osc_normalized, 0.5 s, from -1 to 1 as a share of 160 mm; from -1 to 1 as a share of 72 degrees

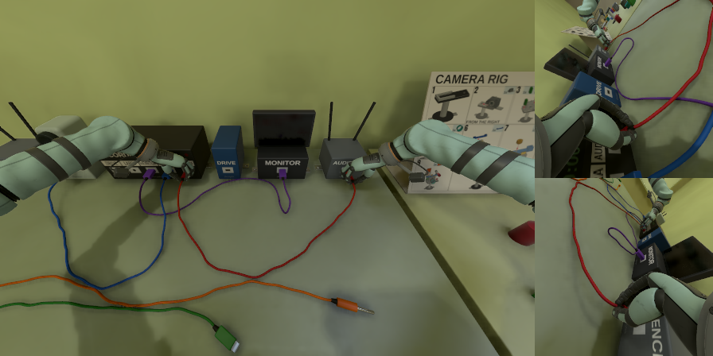R 587 -270 48, 14 -3 -99, 24 97 1, 6, tips 13 33 103, 17 48 104, 4 56 105. L 602 272 49, 14 3 -99, -24 97 0, 8, tips 15 -30 104, 18 -47 104, 4 -54 106. Base. Head 0 32. Camera 191 0 448, 72 0 -70, 0 -100 0

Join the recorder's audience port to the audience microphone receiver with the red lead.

[-0.002, 0.000, 0.001, 0.000, 0.000, 0.000, 1.00, 0.000, 0.000, 0.000, 0.000, 0.000, 0.000, 0.000, 0.000, 0.000, 0.045, -0.003, 0.000, 0.000, 0.000, 0.000, 1.00, 0.000, 0.000, 0.000, 0.000, 0.000, 0.000, 0.000, 0.000, 0.000, 0.000, 0.000, 0.000, 0.000, 0.000]
